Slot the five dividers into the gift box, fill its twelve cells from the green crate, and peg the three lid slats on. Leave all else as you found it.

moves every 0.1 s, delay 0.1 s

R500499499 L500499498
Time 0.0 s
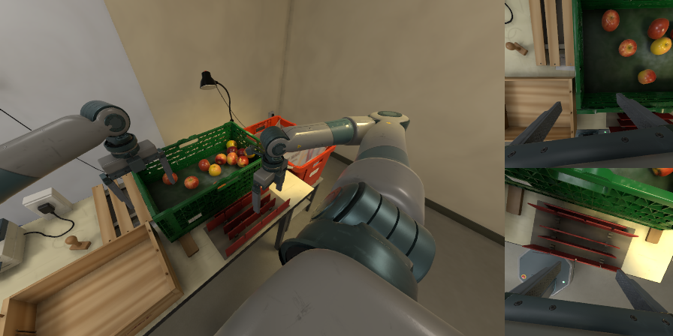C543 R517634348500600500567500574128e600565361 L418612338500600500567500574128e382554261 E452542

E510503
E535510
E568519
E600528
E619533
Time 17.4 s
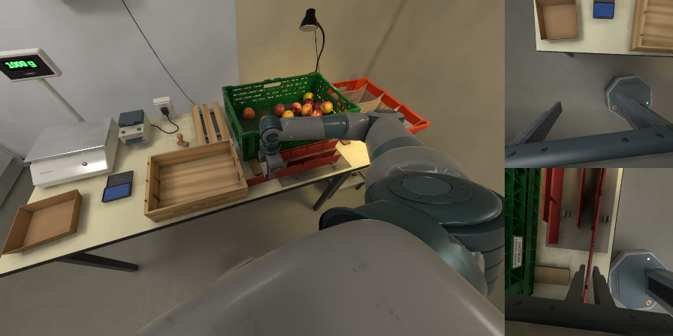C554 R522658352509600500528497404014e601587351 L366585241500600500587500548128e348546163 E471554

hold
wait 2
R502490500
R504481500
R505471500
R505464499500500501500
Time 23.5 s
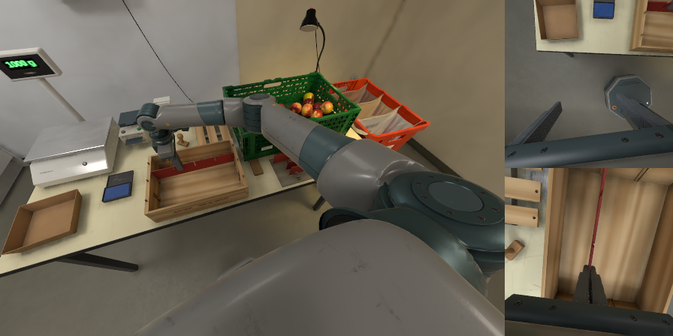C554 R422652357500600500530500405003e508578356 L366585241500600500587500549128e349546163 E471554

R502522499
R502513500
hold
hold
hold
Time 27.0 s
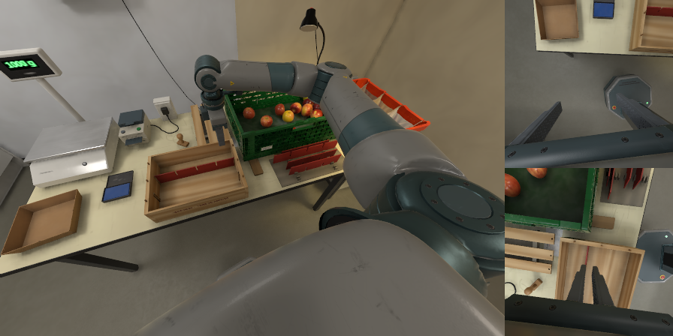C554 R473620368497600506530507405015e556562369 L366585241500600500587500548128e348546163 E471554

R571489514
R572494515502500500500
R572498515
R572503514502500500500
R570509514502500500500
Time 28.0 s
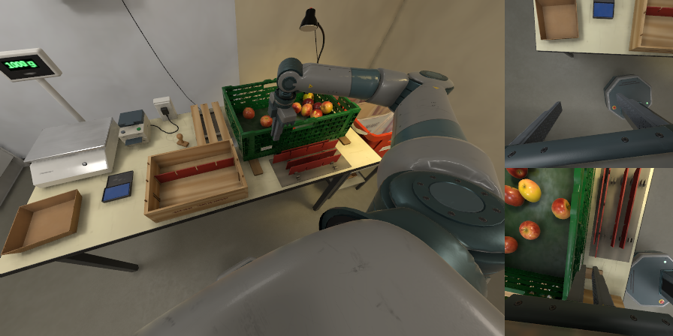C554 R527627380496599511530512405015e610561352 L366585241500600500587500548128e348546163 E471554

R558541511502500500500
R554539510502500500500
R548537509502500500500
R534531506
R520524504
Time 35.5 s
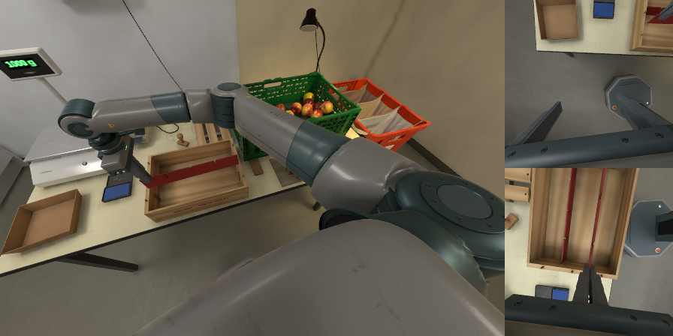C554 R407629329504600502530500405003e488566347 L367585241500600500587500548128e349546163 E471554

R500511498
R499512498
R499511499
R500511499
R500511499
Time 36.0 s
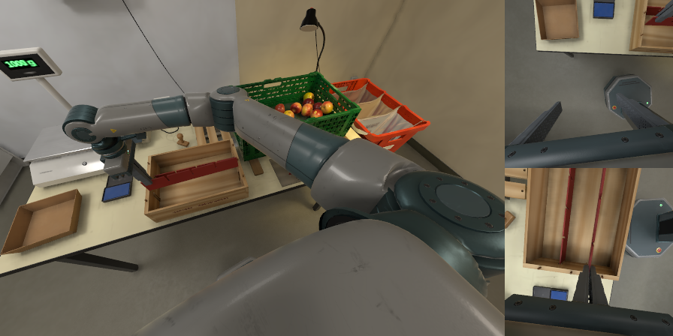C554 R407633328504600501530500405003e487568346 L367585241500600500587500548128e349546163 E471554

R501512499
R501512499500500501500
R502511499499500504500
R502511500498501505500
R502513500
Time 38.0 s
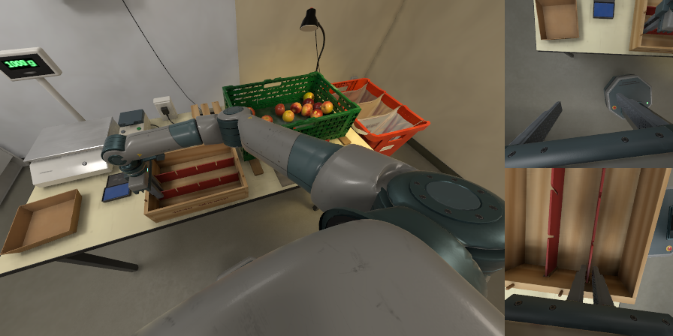C554 R407656328500600500530500405015e491581345 L367585241500600500587500548128e349546163 E471554

hold
hold
hold
R502498500
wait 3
R502488500
R502475500
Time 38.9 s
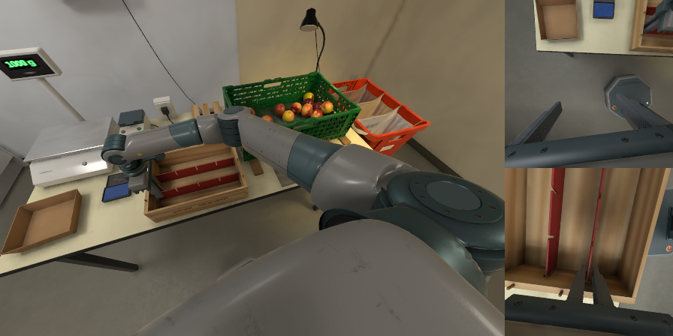C554 R407656328500600500530500405015e491581345 L367585241500600500587500548128e349546163 E471554

R501460500
R504452500
R518456503
R535466508
R552480512e543497527
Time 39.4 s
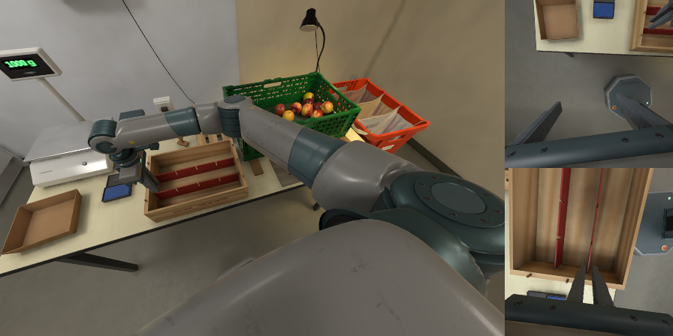C554 R408642329499600500530501404015e492574348 L367585241500600500587500548128e349546163 E471554

R563490515
R569496516
R571499517
R572500517
R572500517
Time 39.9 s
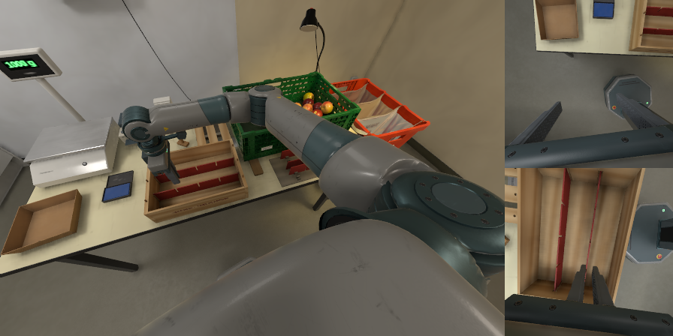C554 R432637334499600501530501405015e514573360 L367585241500600500587500548128e349546163 E471554

R572500516
R572500516
R572500516
R572500517
R572500517
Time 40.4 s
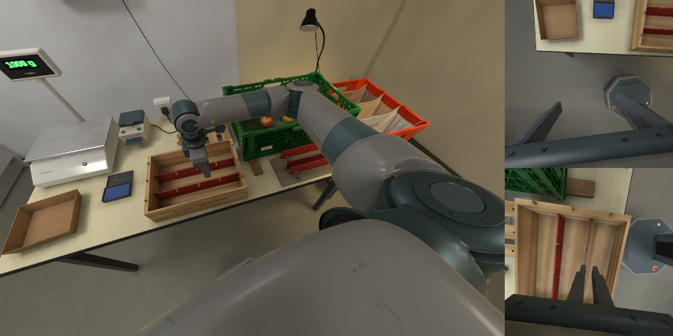C554 R460637342499600501530501405015e542574367 L366585241500600500587500548128e349546163 E471554

R572500517
R572500516
R571500516
R571501516
R571502516
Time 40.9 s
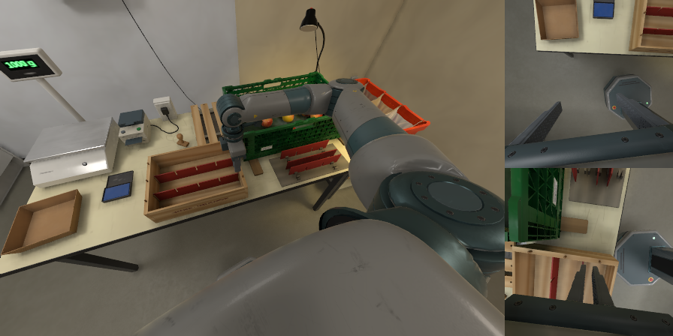C554 R488637349499600500530501405015e572572366 L366585241500600500587500548128e348546163 E471554

R571504516500499499500
R571505516e570485473
R571506516
R571506517
R571507516
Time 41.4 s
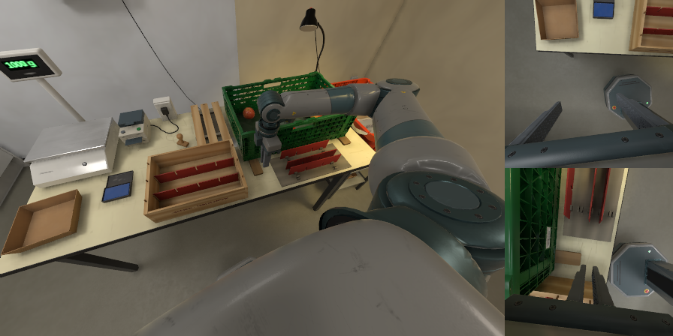C554 R517639356499600500531501405015e602567356 L366585241500600500587500548128e348546163 E471554

R570507516
R570506516
R571506516
R571506517
R570507516
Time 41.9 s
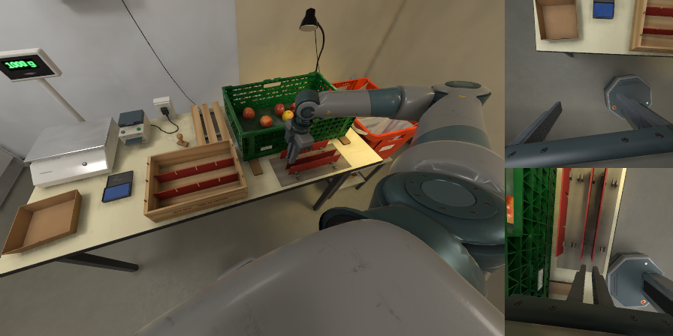C554 R545642363500600500531500405015e626561340 L366585241500600500587500548128e348546163 E471554

R566507515
R559507513
R542510510
R526512506
R512510502
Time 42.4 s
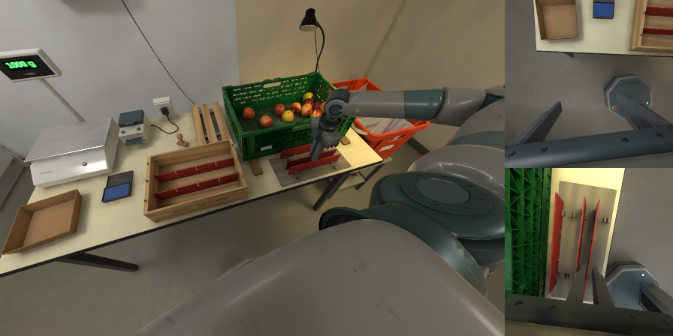C554 R570646369499600500531500405015e639554325 L366585241500600500587500548128e348546163 E471554

hold
hold
hold
hold
hold
hold
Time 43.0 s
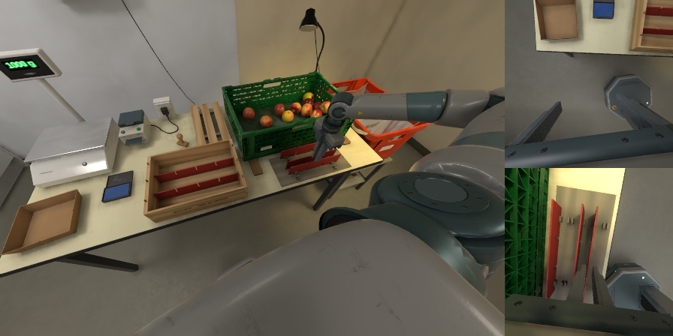C554 R573648370500600500530500405015e640554324 L366585241500600500587500548128e348546163 E471554

R498499499
hold
hold
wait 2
R500506500
R500512500
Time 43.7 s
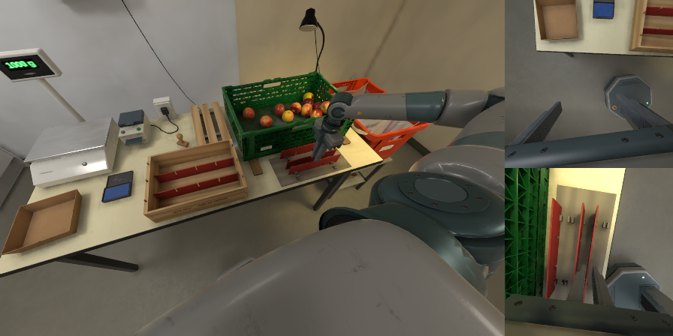C554 R572648370500600500531500405015e639554324 L366585241500600500587500548128e348546163 E471554

R500516500
R500517500
R500517499
R500518499
R500516499
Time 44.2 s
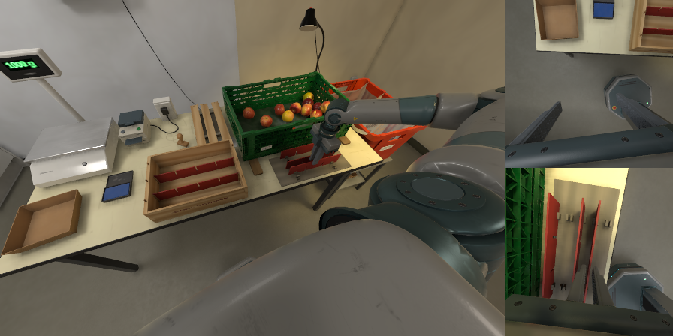C554 R572655370500600500530500405015e638556326 L366585241500600500587500548128e348546163 E471554

R500513499
R500508499
hold
hold
R501499500500500500485
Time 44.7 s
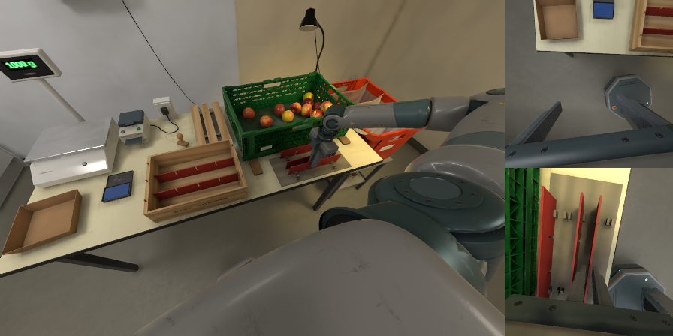C554 R572659370500600500531500405015e637558327 L366585241500600500587500548128e348546163 E471554

hold
hold
R500499499
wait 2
R500490499
R500480499
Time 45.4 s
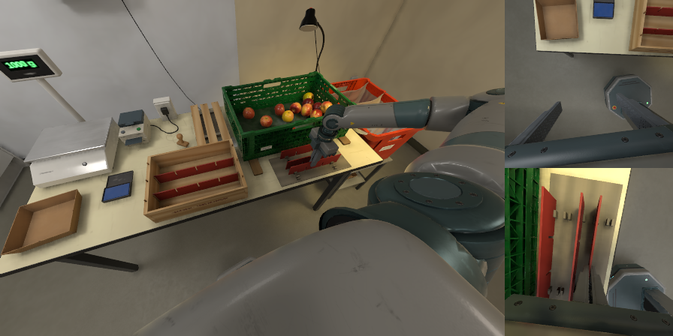C554 R572659370500600500531500405003e637558327 L366585241500600500587500548128e348546163 E471554

R500469500
R499462498
R491457495500497500500
R481455490500494500500
R465460483500489500500
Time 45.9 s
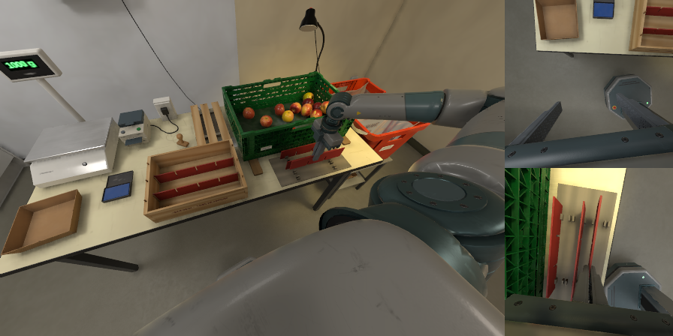C554 R570646369500600500532500405003e639554325 L366585241500600500587500548128e348546163 E471554

R452466477500485500500e483504523
R443472474501482500500
R439474473501481500500
R438474473500481500500
R437474473500481500500
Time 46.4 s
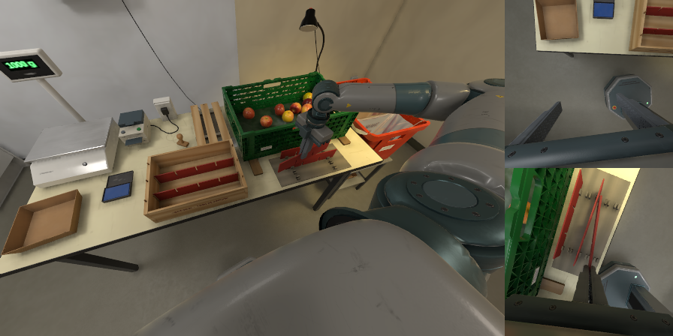C554 R550633360500600502552502414003e633556333 L366585241500600500587500548128e348546163 E471554

R437474474500481500500e449507546
R437475475501481500500
R436474477501481500500
R436474478500480500500
R435474479500480500500
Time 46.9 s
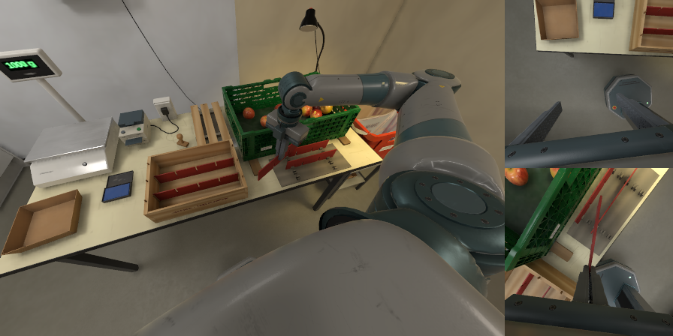C554 R524623350500600502573502431003e612559351 L366585241500600500587500548128e348546163 E471554

R435474481500480500500e426494537
R435474482501481500500
R435474483501481500500
R435476485501481500500
R433481487501480501500
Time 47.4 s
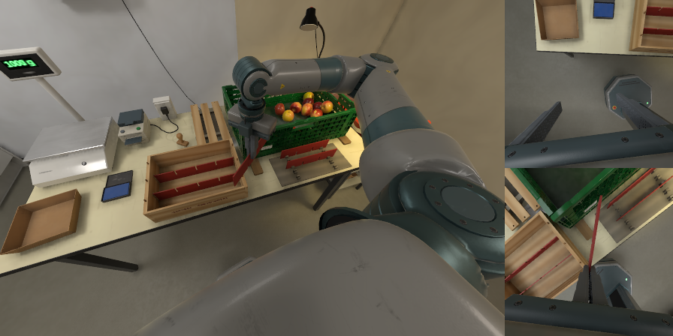C554 R498612343500600503589502454003e581556366 L366585241500600500587500548128e348546163 E471554

R432490490501480501500
R431499492501480501500
R432509494501480500500e430504501
R432515496501480500500e433507497
R433520498502481500500e436507494
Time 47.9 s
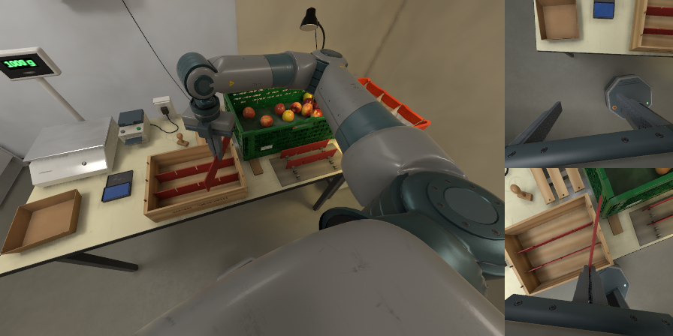C554 R470611339500600503598501481003e550556370 L366585241500600500587500548128e348546163 E471554

R433522499502481501500e439509491
R433523500502481501500e440510488
R432522501502480501500e441510485
R433523502502480500500e439511481
R434522503502481500500
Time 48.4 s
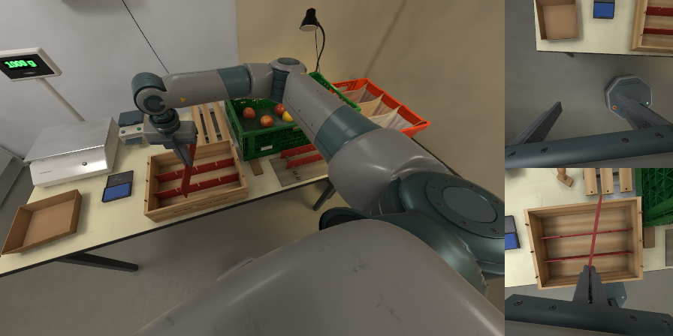C554 R442620339499600504600500508003e525559366 L366585241500600500587500548128e349546163 E471554

R441522502501483501500
R451521503501485501500
R467520502501490501500
R482518502
R493513501
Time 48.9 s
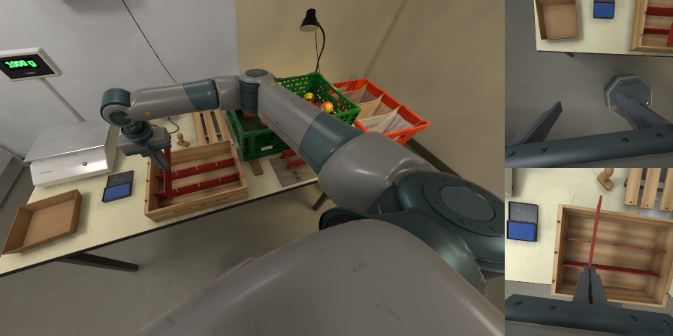C554 R421629340499600505596499529003e505562358 L367586241500600500587500549128e349546163 E471554

R499507501
hold
hold
hold
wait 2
R503499500
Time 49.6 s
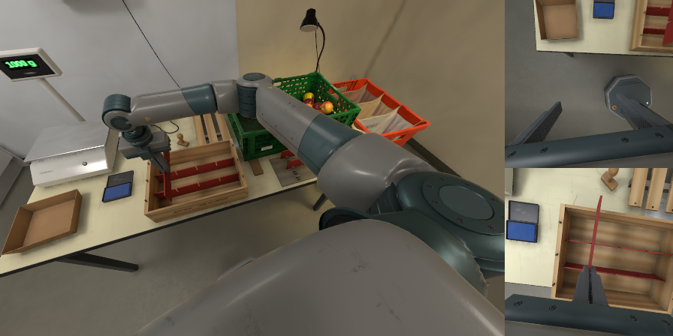C554 R420631340498600506596500529003e503564357 L366585241500600500587500548128e349546163 E471554

hold
R503499500
hold
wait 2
R502504499
R502509499
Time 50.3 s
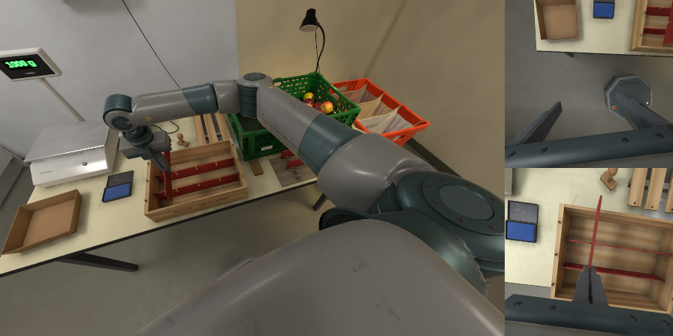C554 R420631340498600506596500529003e504564358 L366585241500600500587500548128e349546163 E471554

R502512498
R502511498
R502511498
R502510498
R502511498
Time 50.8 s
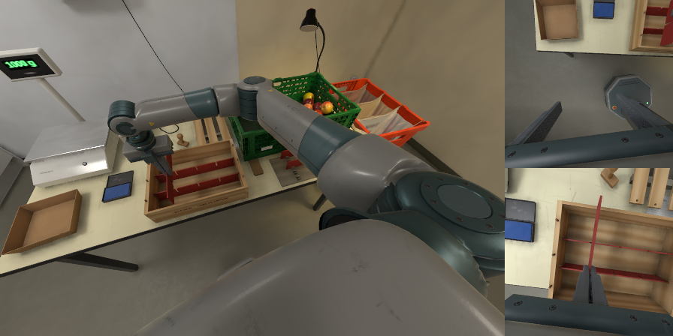C554 R420636340498600506596500529003e504567357 L366585241500600500587500548128e349546163 E471554

R501511499
R501511500499500500500
R501511501497500500500
R501511501496500499500
R501511501495500499500
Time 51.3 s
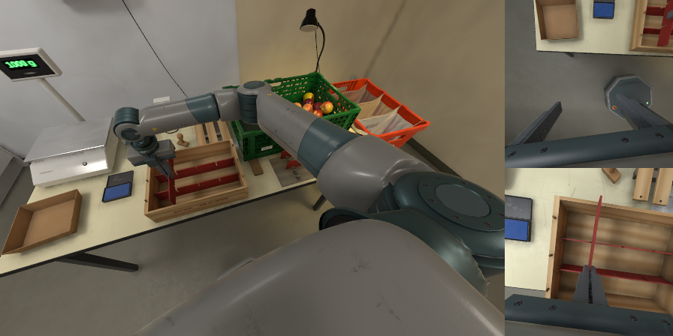C554 R420641340499600504596500529003e504570357 L366585241500600500587500548128e349546163 E471554

R500513501
R501516500
R501522500
R502527500
R501529500
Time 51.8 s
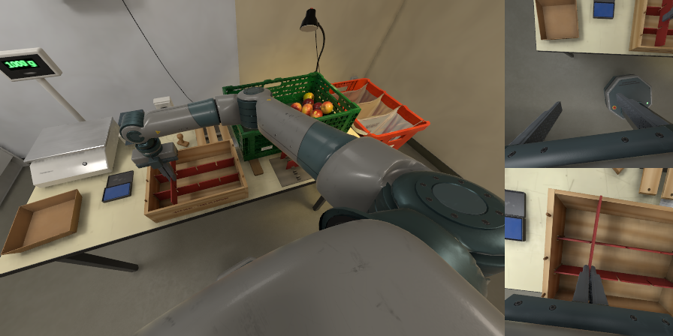C554 R420647340500600500596500529003e504574356 L366585241500600500587500548128e349546163 E471554

R501529500
R501525499
R502520499
hold
R502505500
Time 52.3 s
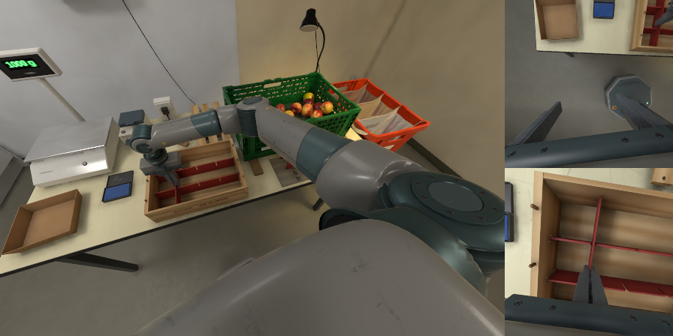C554 R420658340500600500596500529003e504580354 L366585241500600500587500548128e349546163 E471554

hold
hold
R501501500500500500512
hold
hold
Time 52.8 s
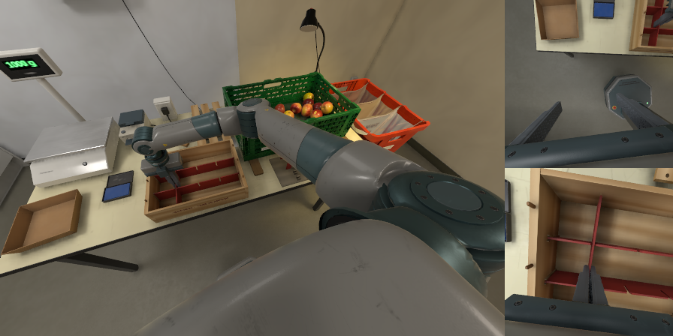C554 R420660340500600500596500530007e504580354 L366585241500600500587500548128e349546163 E471554

hold
R501498499
hold
hold
hold
R501487500
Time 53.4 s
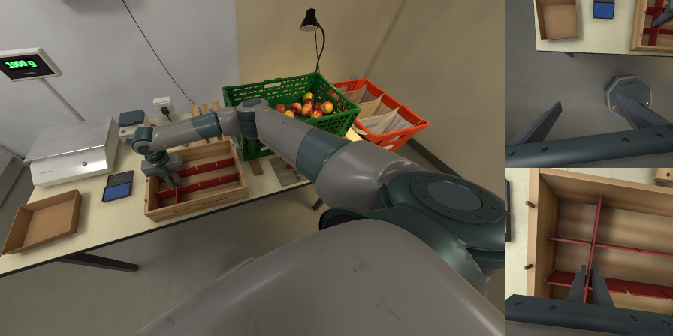C554 R420660340500600499596500530015e504581354 L366585241500600500587500548128e349546163 E471554

R501475500
R501459500
R503451500
R511448502500503500500
R524454505500506499500
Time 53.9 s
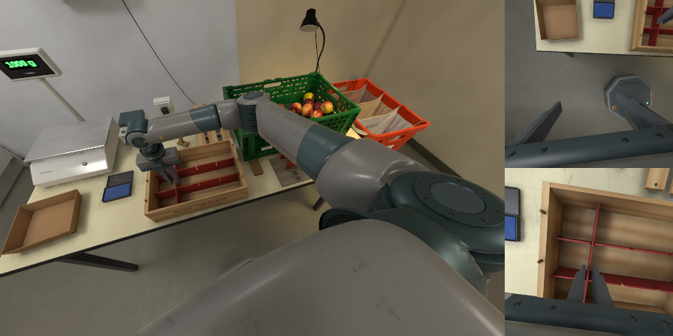C554 R420650340499600500596501529015e504575355 L366585241500600500587500548128e349546163 E471554

R541468509500512500500
R556482513500516500500
R567493516500519500500
R571498517499521499500
R572500516499521499500
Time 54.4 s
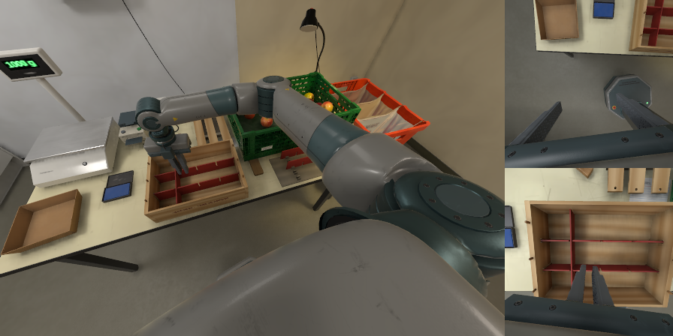C554 R436637344499600501599501514015e520569363 L367585241500600500587500548128e349546163 E471554

R571500516499521499500
R571500516500521499500
R572499517500521499500
R572500517500521500500
R572500517499521500500
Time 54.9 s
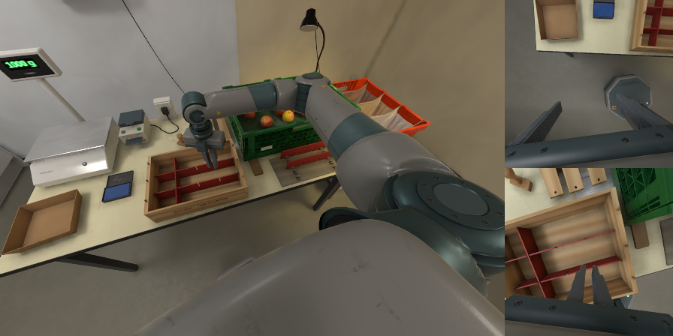C554 R464637351500600500599500484015e548569368 L366585241500600500587500549128e349546163 E471554

R572500516499521500500
R571499516499521499500
R570500516500520499500
R569502516500520499500
R569504516500520499500
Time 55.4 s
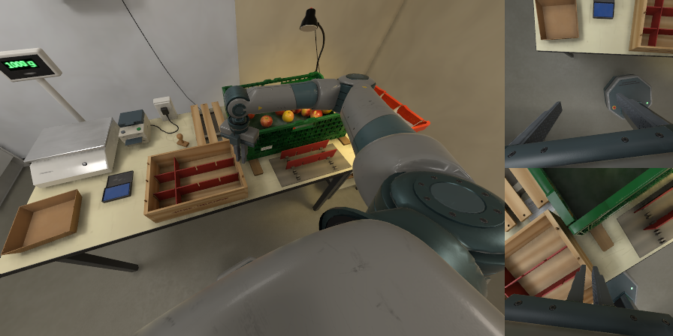C554 R492637358499600500590501456015e578568365 L366585241500600500587500548128e348546163 E471554

R570505517500521500500
R570506517500521500500
R571507516500521500500
R571507516500521499500
R571507516500521499500
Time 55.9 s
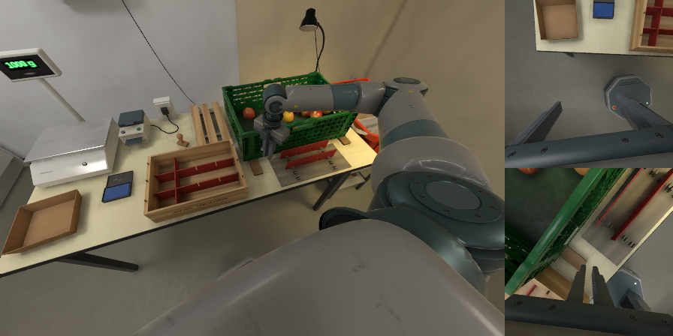C554 R520640366499600500573500432015e605566355 L366585241500600500587500548128e348546163 E471554

R571506517500520499500
R571507517500520500500
R571507517500520500500
R570507516500521500500
R564506515501520500500
